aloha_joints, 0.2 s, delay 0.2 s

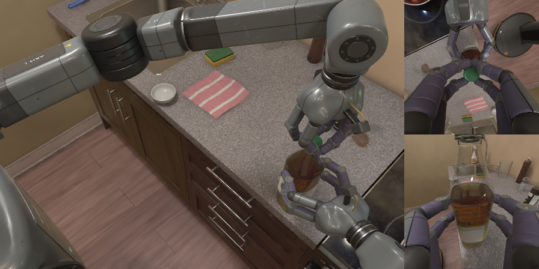R joints -55 111 14 106 27 47 132, 616 -205 141, 31 92 -25, 95 -32 0, 67, tips 22 -43 176, 22 43 175, -22 44 176, -22 -43 176. L joints 94 -8 -74 48 -97 104 -150, 616 -204 275, 0 0 -100, -90 43 0, 0, tips 23 6 175, 22 -8 175, -22 -15 175, -22 15 175. Torso joints 708. Camera 169 -359 850, 41 46 -79, 72 -69 -3
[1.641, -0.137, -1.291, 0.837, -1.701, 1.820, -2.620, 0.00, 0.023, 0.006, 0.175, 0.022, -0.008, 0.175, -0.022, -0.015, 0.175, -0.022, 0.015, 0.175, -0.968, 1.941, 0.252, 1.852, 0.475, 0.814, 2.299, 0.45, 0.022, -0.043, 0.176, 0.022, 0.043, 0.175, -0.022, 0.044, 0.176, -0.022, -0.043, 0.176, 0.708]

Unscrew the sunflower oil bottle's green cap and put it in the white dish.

[1.641, -0.138, -1.291, 0.837, -1.701, 1.820, -2.618, 0.00, 0.022, -0.007, 0.169, 0.022, 0.010, 0.166, -0.022, 0.003, 0.167, -0.022, -0.002, 0.168, -0.966, 1.938, 0.250, 1.853, 0.473, 0.813, 2.298, 0.34, 0.022, -0.026, 0.172, 0.022, 0.019, 0.171, -0.022, 0.018, 0.170, -0.022, -0.017, 0.170, 0.708]
